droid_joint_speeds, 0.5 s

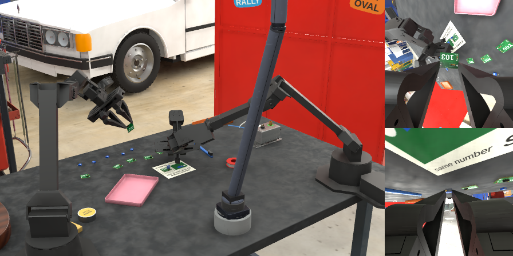R joints 62 50 66 -61 68 108, 471 -47 27, 78 -25 -57, 31 95 1, 9. L joints 25 24 77 46 75 -24, 448 131 172, -19 -68 -71, 55 53 -65, 29. Camera -1039 641 783, 83 -42 -38, -45 -89 -1

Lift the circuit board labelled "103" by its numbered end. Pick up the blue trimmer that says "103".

[0.00, 0.03, 0.00, -0.01, -0.02, 0.03, 1.00, -0.01, 0.01, -0.03, 0.10, 0.06, 0.09, 0.64]
